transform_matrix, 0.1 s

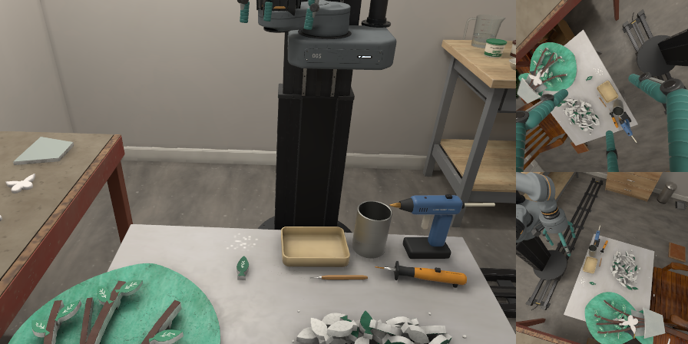R 457 -139 488, 14 -10 -98, -97 -20 -12, 128. Base. Camera 1315 -116 673, -85 -5 -52, -6 100 0
matrix: 0.187 -0.972 0.144 0.457 -0.974 -0.202 -0.098 -0.139 0.125 -0.122 -0.985 0.488; gripper: 0.128
base: 0.000 0.000 0.000

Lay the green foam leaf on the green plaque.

matrix: 0.187 -0.972 0.144 0.457 -0.974 -0.202 -0.098 -0.138 0.125 -0.122 -0.985 0.463
